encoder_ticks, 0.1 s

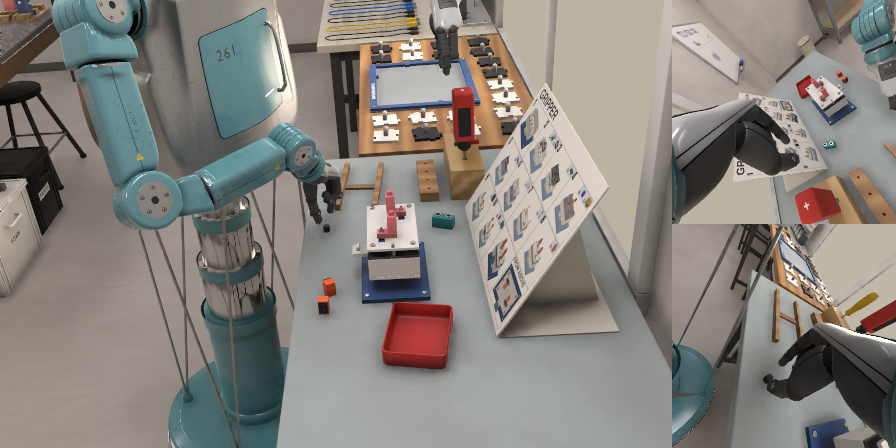R joints 23 20 -69 107 39 -61 -20, 235 47 844, -3 0 -100, 3 100 0, 16, tips 15 25 125, 15 68 126, 7 44 74. L joints 96 74 -96 120 96 -51 -11, 411 248 1103, 0 0 -100, -57 82 0, 9, tips 15 -30 124, 15 -64 125, 6 -43 74. Torso joints 412. Base. Camera 999 -1039 1599, -48 71 -51, 85 52 -9
2308,2272,1262,3267,2490,1356,1819,16,15,25,125,15,68,126,7,44,74,3139,2890,959,3417,3138,1473,1919,9,15,-30,124,15,-64,125,6,-43,74,412,0,0,2048

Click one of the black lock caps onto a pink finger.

2304,2273,1251,3256,2477,1376,1800,16,15,25,125,15,69,126,7,44,74,3139,2890,959,3417,3137,1472,1920,9,15,-30,124,15,-64,125,6,-43,74,412,0,0,2048
